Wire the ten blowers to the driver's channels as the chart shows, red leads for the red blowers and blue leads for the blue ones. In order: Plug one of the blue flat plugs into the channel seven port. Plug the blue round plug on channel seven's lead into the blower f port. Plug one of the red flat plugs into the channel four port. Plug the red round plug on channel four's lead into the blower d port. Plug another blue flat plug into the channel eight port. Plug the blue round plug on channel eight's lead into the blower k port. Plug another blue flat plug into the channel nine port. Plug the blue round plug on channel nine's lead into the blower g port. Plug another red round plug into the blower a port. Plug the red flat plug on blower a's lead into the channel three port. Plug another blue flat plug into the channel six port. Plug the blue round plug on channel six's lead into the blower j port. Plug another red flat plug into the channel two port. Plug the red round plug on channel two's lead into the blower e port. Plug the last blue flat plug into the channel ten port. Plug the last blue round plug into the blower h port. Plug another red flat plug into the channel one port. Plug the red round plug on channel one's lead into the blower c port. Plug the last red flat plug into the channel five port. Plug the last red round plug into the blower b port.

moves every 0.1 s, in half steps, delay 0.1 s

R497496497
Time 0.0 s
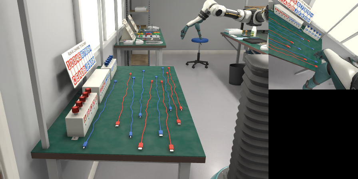C521 R597559649500600499403500525096t515488623i521606624m504606625r487607622l472604602e700530652

Rm500498500
Ri498500500m500481499r500489501l500498501
Ri496500500m500456485r500458494l502476507
Ri495500500m502444462r502436467l506446496
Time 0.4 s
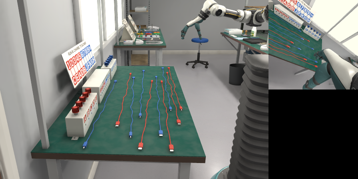C521 R597559649500600499403500525096t515488623i520606624m504595625r487600622l472603603e700530652

Rm502458456r503448447l507439468
Ri498500500m502482468r502476456l504462454
Rl502488463
Rm500499494l500500483
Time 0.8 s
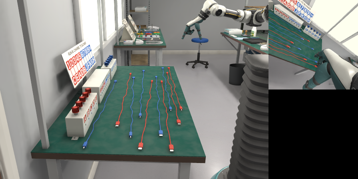C521 R597559649500600499403500525071t515488623i516604624m506544580r490539572l478538570e700530652

Rm500500496r500501495l501500494
R498490496r500501496
R498476496m500500498e494508495
R498462499e488516490
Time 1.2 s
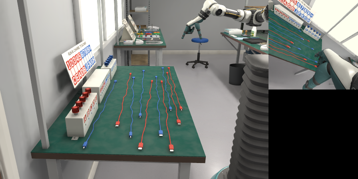C521 R597558649500600499403500525072t515488623i516605624m506544575r490540567l479539560e699530652

R498456499e485510487
R498466496e487504487
hold
hold
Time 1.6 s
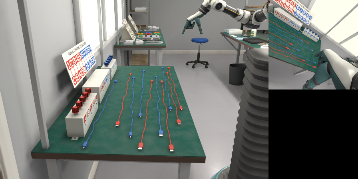C521 R597550649500600499403500525072t515488623i516605624m506544574r490540567l479539559e696532650

hold
hold
hold
hold
R497496500500502500500
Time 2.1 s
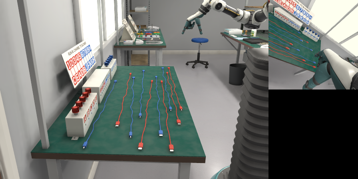C521 R597551649500600499403500525072t515488623i516605624m506544574r490540567l479539559e696533649

R495498509499510502500
R491500521496520505500
R489504535494532508500
R487508549492542509500
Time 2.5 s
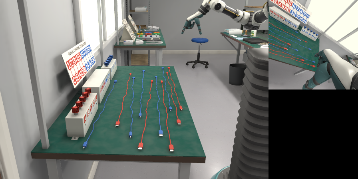C521 R597551652498600498405499532072t515488623i516605624m506544574r490540567l479539559e695535649

R488514561489552509500
R489520569487562513500
R494526573487570515500
R501534577489576517500
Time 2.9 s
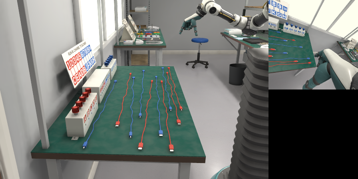C521 R594555664489599492424497565072t515488623i516605624m506544574r490540567l479539559e691543645

R507542576487580518500
R514550574487584518500
R520554566490584518500
R525558555494582516500
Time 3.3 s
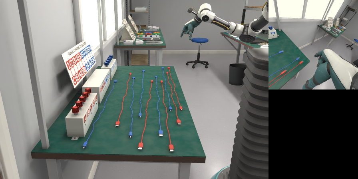C521 R594564681471596493473499596072t515488623i516606624m506544574r490540567l479539559e686554639

R528558542498580514500
R530556530501574514500
R527552520505568512500
R527546512507558511500
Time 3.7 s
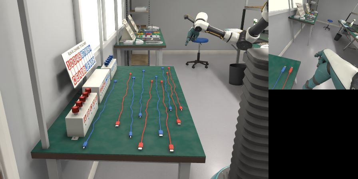C521 R600577692461592510530502595072t515488623i516606624m506544574r490540567l479539559e679564630

R523540504508550509500
R520530498508540506500
R514522496507530504500
R511512496506522502500
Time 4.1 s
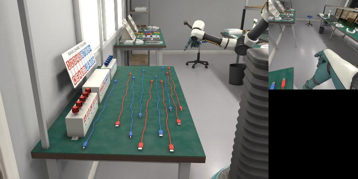C521 R604586694462588529563501578072t515488623i516606624m506544574r490540567l479539559e674570623

R507506495
R503500497502504501500
hold
hold
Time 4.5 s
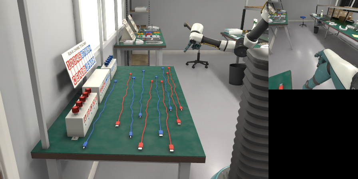C521 R606589694464587535570500571072t515488623i516606624m506544574r490540567l479539559e672571620

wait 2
R500494497
R501492496
R502492494
hold
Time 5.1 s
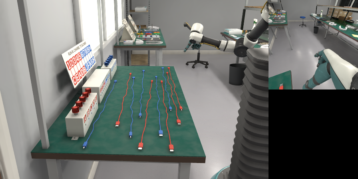C521 R606588694464586535570500571072t515488623i516606624m506544574r490540567l479539559e672571620

hold
hold
B502499505
B506498515
B510497527
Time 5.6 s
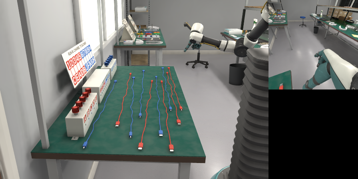C521 R605588694464586535570500571072t515488623i516606624m506544574r490540567l479539559e672571621

B515496539
B519495550
B523494559
B526493567
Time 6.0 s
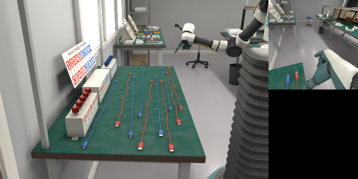C521 R582588687460586531562500579072t515488623i516606624m506544574r490540567l479539559e656571622

B527493572
B529493576
B530493578
B529493576
